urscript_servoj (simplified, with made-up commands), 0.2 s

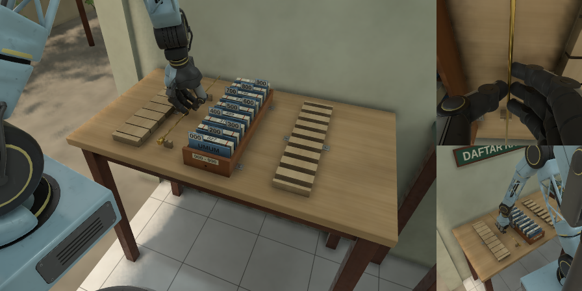R joints 0 35 11 120 -29 13 -62, 677 93 58, 25 3 -97, -13 99 0, 1, tips 0 -13 175, 30 8 177, 0 11 178, -30 8 177. Torso joints 497. Base. Camera -18 -456 613, 65 41 -64, 52 -85 -2
servoj([0.0023, 0.6091, 0.1852, 2.0951, -0.5136, 0.2212, -1.0786])
rq_move(254)
set_thumb([0.000, -0.013, 0.175])
set_index([0.030, 0.008, 0.177])
set_middle([0.000, 0.011, 0.178])
set_ring([-0.030, 0.008, 0.177])
set_torso([0.497])
set_base([0.000, 0.000, 0.0000])

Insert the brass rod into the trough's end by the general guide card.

servoj([0.0393, 0.5751, 0.2296, 2.0921, -0.4971, 0.2688, -1.0989])
rq_move(255)
set_thumb([0.000, -0.007, 0.172])
set_index([0.030, 0.005, 0.176])
set_middle([0.000, 0.007, 0.176])
set_ring([-0.030, 0.006, 0.176])
